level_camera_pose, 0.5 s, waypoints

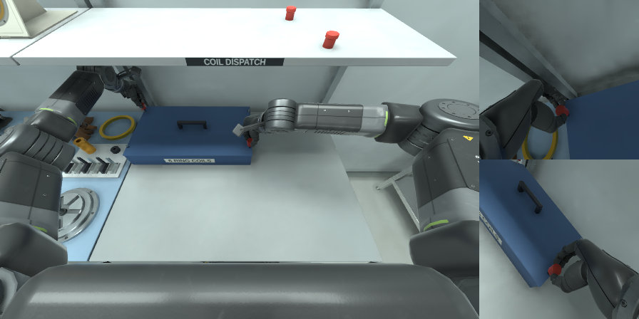R 42 457 387, -2 100 0, -38 -1 93, 19, tips 15 30 124, 23 64 125, 6 64 125, -10 43 56, -22 42 51. L -438 457 600, 6 100 2, 27 0 -96, 16, tips 14 -31 123, 24 -61 125, 6 -64 125, -10 -43 56, -22 -42 51. Base. Head 0 54. Camera 574, 0 84 55, 100 0 0
R511614347498600500462499593019t500500500i500500500m500500500r500500500l500500500 L391614400506600502527500404016t500500500i500500500m500500500r500500500l500500500 B500500500 E500500

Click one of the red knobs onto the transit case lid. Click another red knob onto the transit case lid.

R510615347498600500462499593004t501507498i500496499m500498499l501499501 L391615400506600502527500404001t501481494i499507498m499513494l501501501
